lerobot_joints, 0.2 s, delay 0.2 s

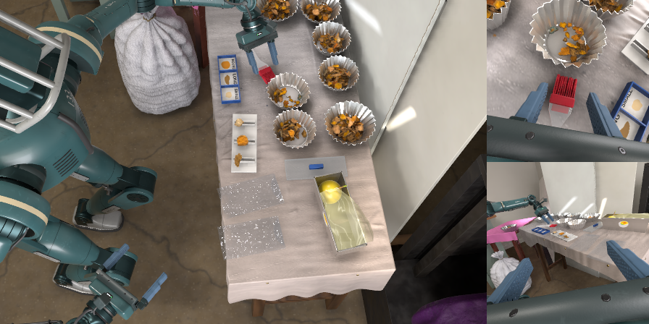R joints -38 51 29 128 -44 50 -82, 340 -237 150, 46 89 -7, 89 -46 7, 110. L joints 44 66 -38 71 -78 71 -59, 531 449 45, 37 -46 -81, -77 -63 1, 58. Torso joints 245. Base. Camera 620 -572 1471, -6 43 -90, 99 17 1
{"right_j1.pos": -37.7, "right_j2.pos": 51.3, "right_j3.pos": 28.7, "right_j4.pos": 127.7, "right_j5.pos": -43.7, "right_j6.pos": 49.7, "right_j7.pos": -81.9, "right_grip.pos": 100, "left_j1.pos": 43.5, "left_j2.pos": 66.2, "left_j3.pos": -38.5, "left_j4.pos": 71.2, "left_j5.pos": -78.3, "left_j6.pos": 71.3, "left_j7.pos": -58.6, "left_grip.pos": 53, "t1.pos": 244.8, "forward.pos": 0.0, "left.pos": 0.0, "turn_left.pos": 0.0}

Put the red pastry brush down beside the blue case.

{"right_j1.pos": -37.7, "right_j2.pos": 51.3, "right_j3.pos": 28.7, "right_j4.pos": 127.7, "right_j5.pos": -43.7, "right_j6.pos": 49.7, "right_j7.pos": -81.9, "right_grip.pos": 100, "left_j1.pos": 43.4, "left_j2.pos": 65.4, "left_j3.pos": -38.5, "left_j4.pos": 69.3, "left_j5.pos": -78.1, "left_j6.pos": 71.4, "left_j7.pos": -60.9, "left_grip.pos": 53, "t1.pos": 244.8, "forward.pos": -0.1, "left.pos": 0.2, "turn_left.pos": 0.0}
